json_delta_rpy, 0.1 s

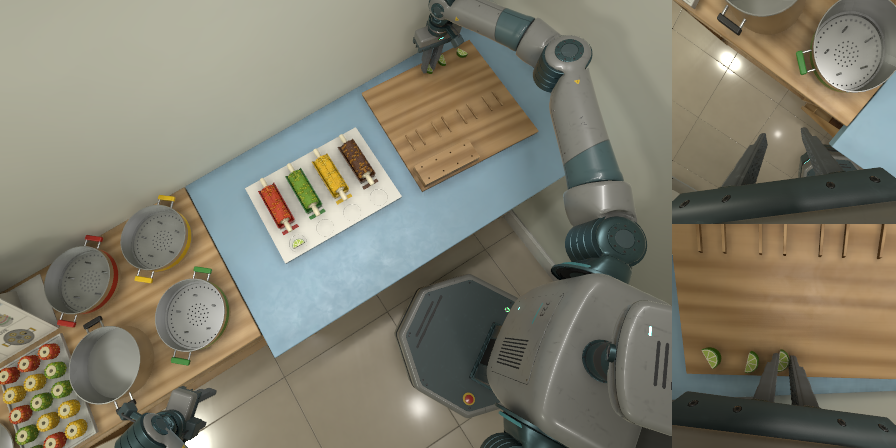R 627 -693 30, 0 0 -100, 65 76 0, 18. L 680 501 141, 0 1 -100, 24 -97 -1, 62. Base. Camera 443 135 1086, 18 -19 -96, -88 -48 -7

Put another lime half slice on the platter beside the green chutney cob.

{"right": {"position": {"x": 0.2, "y": 1.9, "z": 20.4}, "rotation": {"roll": 0.0, "pitch": 0.1, "yaw": -0.5}, "grip": 0.12}}
